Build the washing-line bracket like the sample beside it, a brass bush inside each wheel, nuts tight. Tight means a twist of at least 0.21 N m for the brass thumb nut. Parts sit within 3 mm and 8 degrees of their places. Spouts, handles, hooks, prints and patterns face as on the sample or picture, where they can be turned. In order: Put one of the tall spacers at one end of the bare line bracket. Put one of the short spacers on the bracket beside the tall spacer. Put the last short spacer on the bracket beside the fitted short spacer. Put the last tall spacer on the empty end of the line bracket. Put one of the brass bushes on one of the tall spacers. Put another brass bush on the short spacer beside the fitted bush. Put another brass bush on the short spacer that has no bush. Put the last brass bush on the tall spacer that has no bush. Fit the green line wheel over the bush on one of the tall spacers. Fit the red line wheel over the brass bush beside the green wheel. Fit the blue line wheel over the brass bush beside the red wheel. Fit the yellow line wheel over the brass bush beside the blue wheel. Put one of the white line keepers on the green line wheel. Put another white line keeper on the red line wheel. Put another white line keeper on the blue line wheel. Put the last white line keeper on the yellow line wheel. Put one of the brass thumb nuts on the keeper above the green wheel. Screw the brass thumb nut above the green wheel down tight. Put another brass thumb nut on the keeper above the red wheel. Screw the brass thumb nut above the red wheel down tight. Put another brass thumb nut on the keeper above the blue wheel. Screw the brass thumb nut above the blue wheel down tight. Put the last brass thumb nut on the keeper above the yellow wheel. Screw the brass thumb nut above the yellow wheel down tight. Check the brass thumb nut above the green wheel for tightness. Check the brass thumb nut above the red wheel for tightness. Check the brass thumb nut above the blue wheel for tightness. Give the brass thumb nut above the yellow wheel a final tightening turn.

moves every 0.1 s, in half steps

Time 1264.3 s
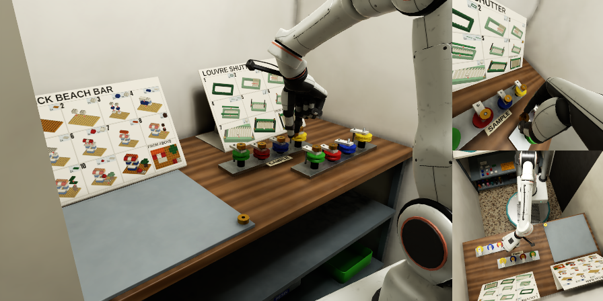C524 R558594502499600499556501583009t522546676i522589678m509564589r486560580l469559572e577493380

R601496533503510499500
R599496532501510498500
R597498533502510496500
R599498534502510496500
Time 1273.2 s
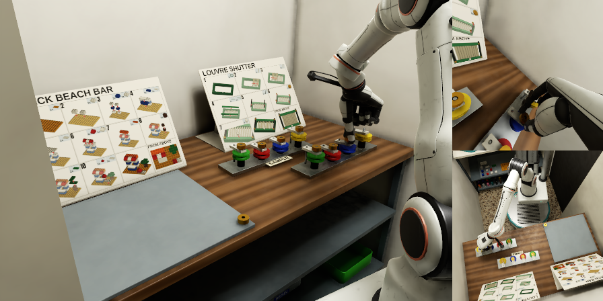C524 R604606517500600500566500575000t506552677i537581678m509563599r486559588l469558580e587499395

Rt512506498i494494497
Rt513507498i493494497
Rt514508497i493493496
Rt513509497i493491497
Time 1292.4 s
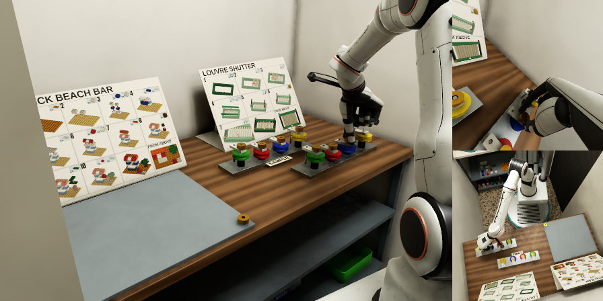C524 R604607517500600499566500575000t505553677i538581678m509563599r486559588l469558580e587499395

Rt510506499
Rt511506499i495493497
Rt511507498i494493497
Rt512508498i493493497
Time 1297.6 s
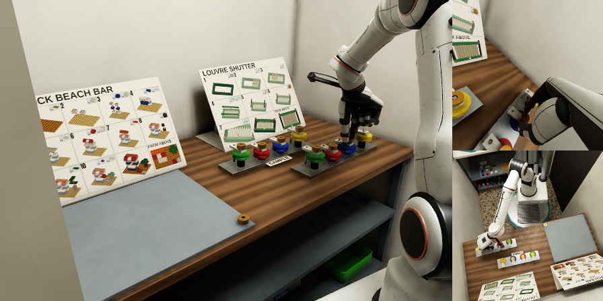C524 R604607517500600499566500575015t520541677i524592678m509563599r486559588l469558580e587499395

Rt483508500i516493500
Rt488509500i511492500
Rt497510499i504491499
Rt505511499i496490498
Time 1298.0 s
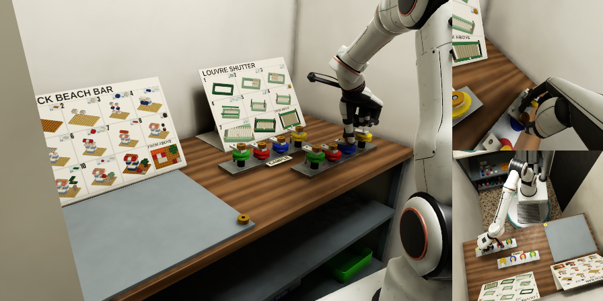C524 R604607517500600499566500575001t503550677i540583678m509563599r486559588l469558580e587499395

Rt509511499i494489498
Rt510507500i495493499
Ri496494498
Rt510506499i495494497
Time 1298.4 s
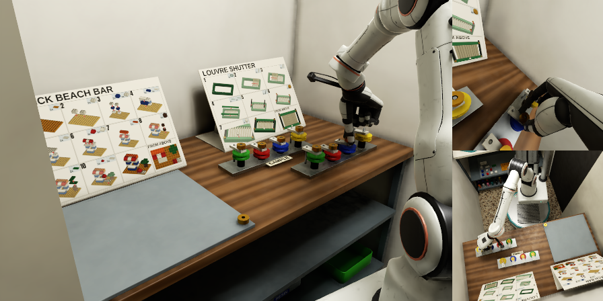C524 R604607517500600500566500575000t507552677i536581678m509563599r486559588l469558580e587499395

Rt511506498i494494497
Rt512507497i493494496
Rt513508497i493493497
Rt513509497i494492497
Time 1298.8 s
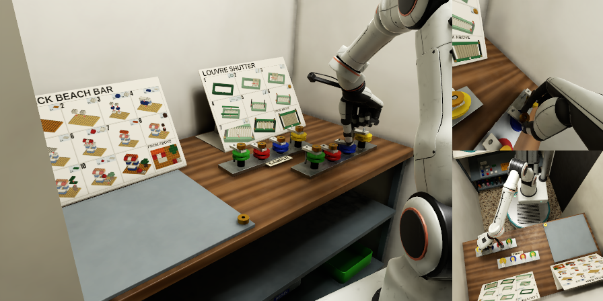C524 R604607517500600499566500575006t513547677i529586678m509563599r486559588l469558580e587499395

Rt512510497i495491497
Ri496490497
Rt504500500i497501500
Rt502497500i499504500
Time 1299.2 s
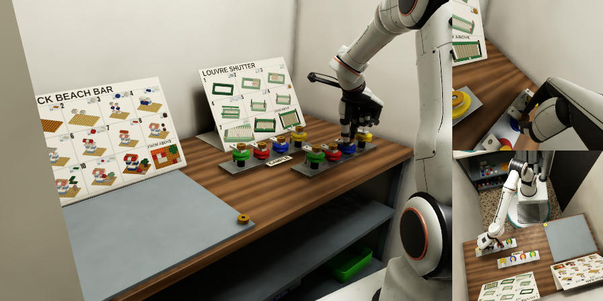C524 R604607517500600500566500575009t521545677i522588678m509563599r486559588l469558580e587499395

Rt501496499i500505499
Rt496497499i504503499
Rt489501500i511499500
Rt483506500i515494500
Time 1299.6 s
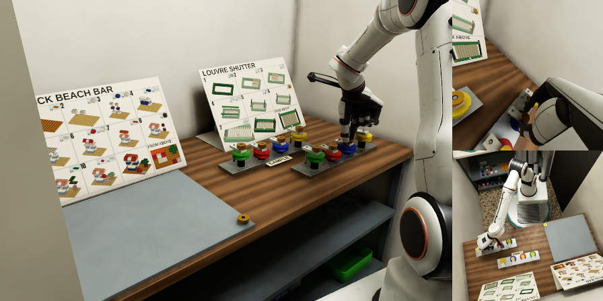C524 R604607517500600499566500575015t517541677i527592678m509563599r486559588l469558580e587499395

Rt485509500i514492500
Rt493509500i507492500
Rt502510499i499491499
Rt508511499i494489498
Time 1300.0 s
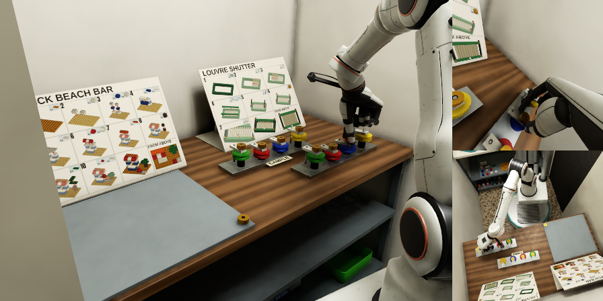C524 R604607517500600499566500575000t504552677i540582678m509563599r486559588l469558580e587499395

Rt510508500
Rt510506500i496493498
Rt510506499i495493497
Rt511506498i494494497
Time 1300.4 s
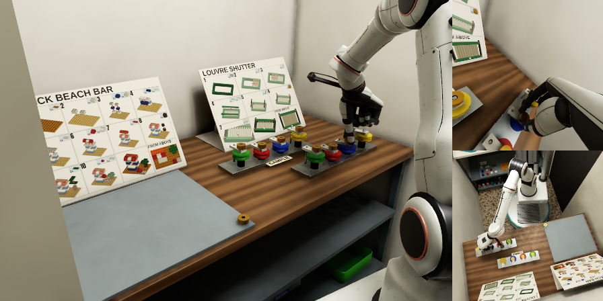C524 R604607517500600499566500575000t506551677i537582678m509563599r486559588l469558580e587499395

Rt512506498i493494497
Rt513507497i493493496
Rt514509497i493492496
Rt513510497i494491497
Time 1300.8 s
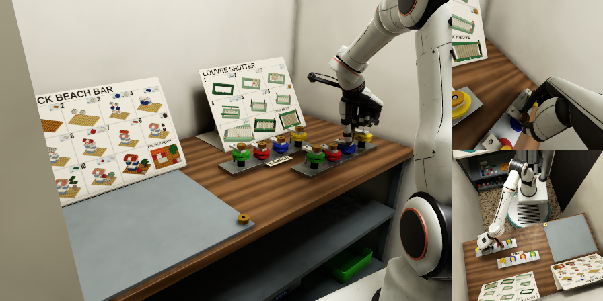C524 R604607517500600499566500575007t514546677i528587678m509563599r486559588l469558580e587499395

Rt511511497i495490497
Rt506500500i496500500
Rt503498500i498502500
Rt501496500i499504500
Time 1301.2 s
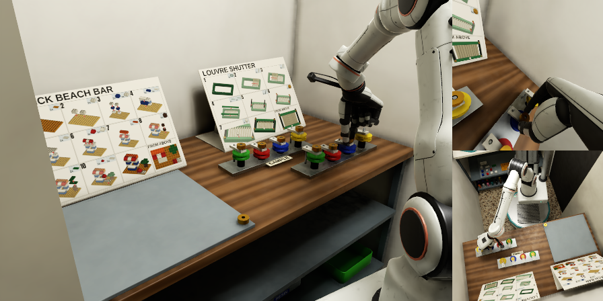C524 R604607517500600499566500575011t522544677i522590678m509563599r486559588l469558580e587499395

Rt498497499i502503499
Rt491499500i508501500
Rt485504500i514497500
Rt484508500i516493500
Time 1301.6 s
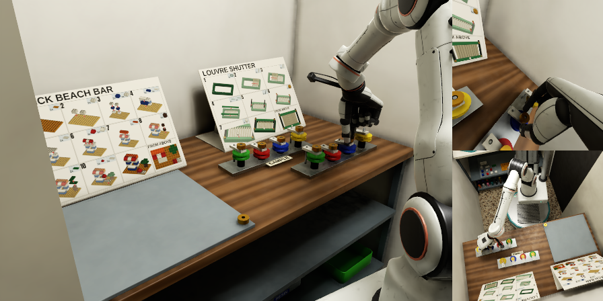C524 R604607517500600499566500575014t513542677i531591678m509563599r486559588l469558580e587499395

Rt490509500i510492500
Rt499510499i502491499
Rt506511499i495489498
Rt509511499i494489497
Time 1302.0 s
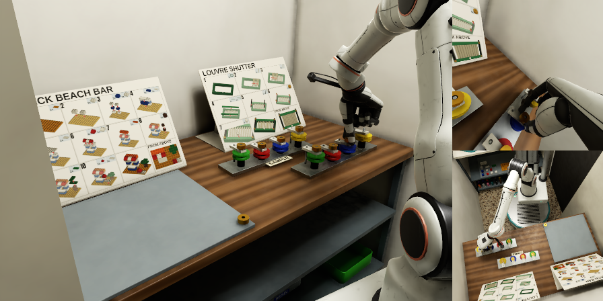C524 R604607517500600499566500575000t505552677i539581678m509563599r486559588l469558580e587499395

Rt509507500i495492498
Rt510507499i496493497
Rt511506498i495494497
R501500498t512506498i494494497
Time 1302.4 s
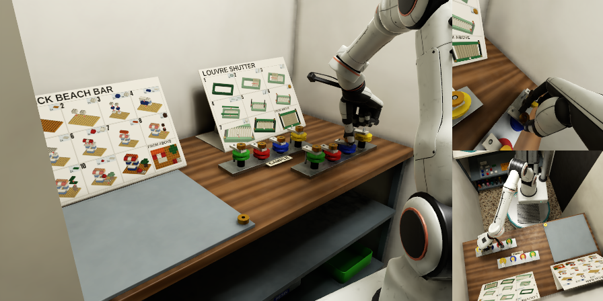C524 R604607517500600499566500575001t507551677i536583678m509563599r486559588l469558580e587499395

Rt513507498i493493497
Rt514508498i493493497
Rt514509497i493492497
Rt513511497i494491497
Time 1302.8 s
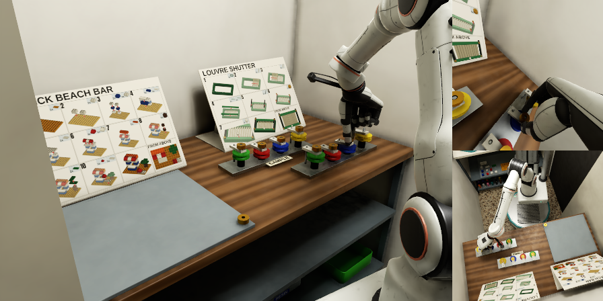C524 R604607517500600500566500575008t515546677i527587678m509563599r486559588l469558580e587499395

hold
Rt504499499i497501499
Rt502496499i499504499
Rt500496499i500504499
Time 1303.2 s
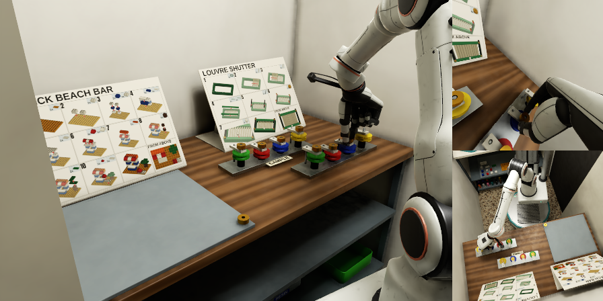C524 R604607517500600499566500575012t522543677i522590678m509563599r486559588l469558580e587499395

Rt494498500i505503500
Rt487502500i512499500
Rt483507500i516494500
Rt486509500i513492500
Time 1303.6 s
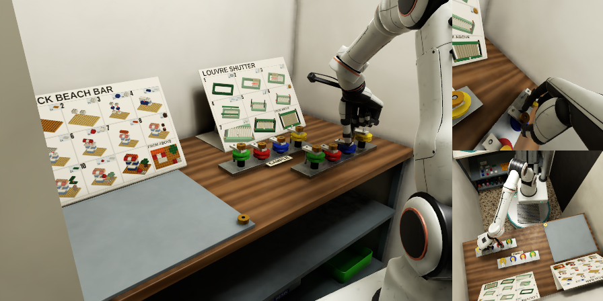C524 R604607517500600499566500575011t509544677i535590678m509563599r486559588l469558580e587499395

Rt495509500i505491500
Rt504510500i498490499
Rt509511499i494488498
Rt510508499i495492498
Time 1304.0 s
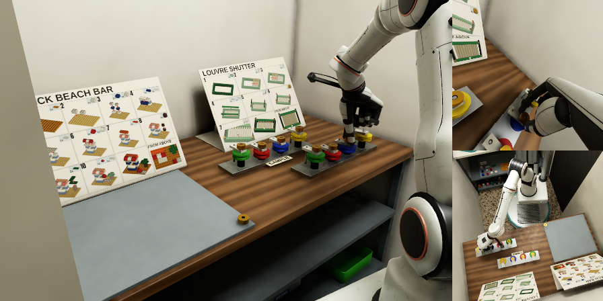C524 R604607517500600499566500575000t505552677i539581678m509563599r486559588l469558580e587499395

Rt510507499i495493497
Rt510506499i495494497
Rt511506499i494494497
Rt513507498i493494497
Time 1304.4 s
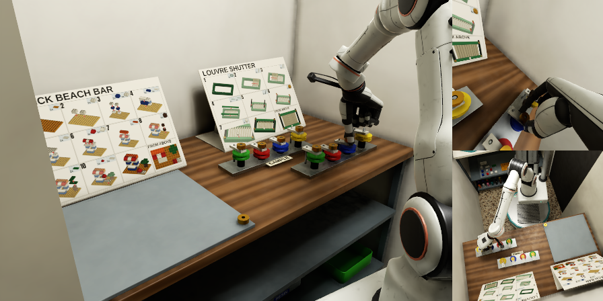C524 R604607517500600499566500575002t507550677i535583678m509563599r486559588l469558580e587499395

Rt514507498i493493497
Rt514509497i493492497
Rt513510497i494491497
Rt511512496i496490496
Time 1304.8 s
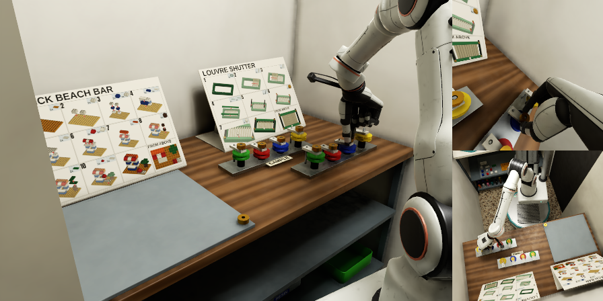C524 R604607517500600500566500575009t517545677i525587678m509563599r486559588l469558580e587499395

Rt505500499i497501499
Rt502497499i498503499
Rt501496500i499504500
Rt497497500i503503500
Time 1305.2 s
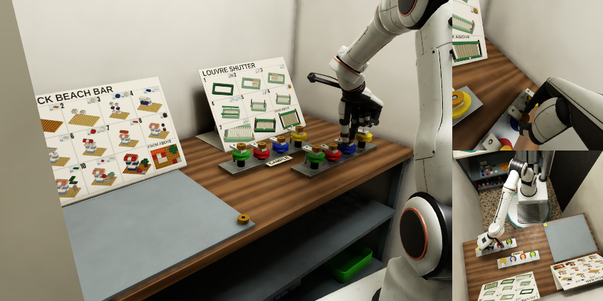C524 R604607517500600499566500575013t522542676i522591678m509563599r486559588l469558580e587499395

Rt490500500i510500500
Rt484505500i515496500
Rt484509500i515492500
Rt491509500i508492500
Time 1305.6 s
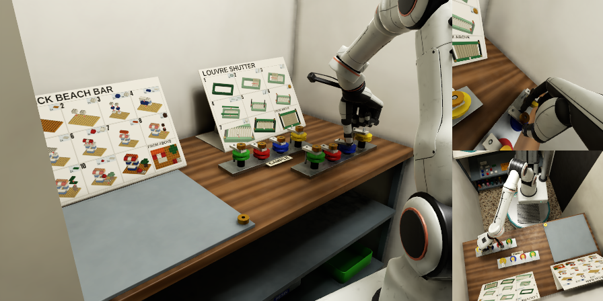C524 R604607517500600499566500575009t506546677i538588678m509563599r486559588l469558580e587499395

Rt500510499i500491499
Rt508511499i495489498
Rt509511498i494489497
Rt510507500i495493498
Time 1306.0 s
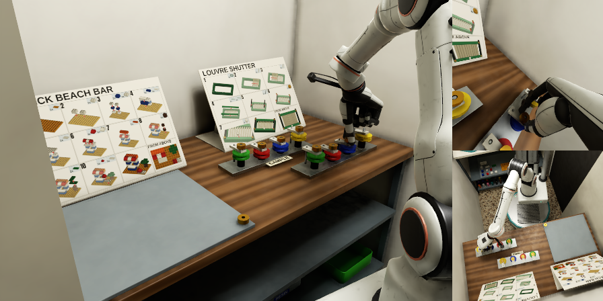C524 R604607517500600499566500575000t505552677i538581678m509563599r486559588l469558580e587499395

Rt510506499
Rt511506499i494494497
Rt513506498i494494497
Rt514507498i493494497
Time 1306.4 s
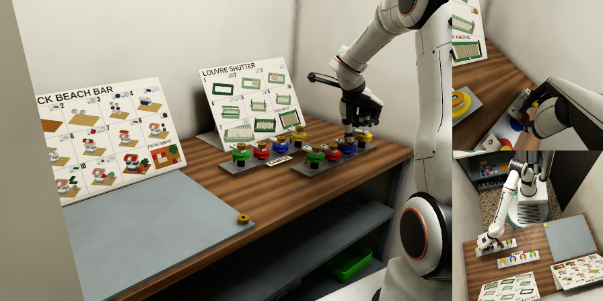C524 R604607517500600500566500575003t508549677i534584678m509563599r486559588l469558580e587499395

Rt514508497i493493497
Rt513510497i493491497
Rt512511497i495490497
Ri497489497
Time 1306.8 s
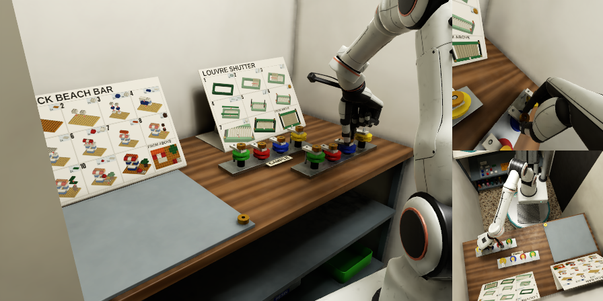C524 R604607517500600500566500575009t519545677i524588679m509563599r486559588l469558580e587499395

Rt504499499i498502499
Rt502496499i499505499
Rt499496499i501504499
R499498497t493498500i507502500
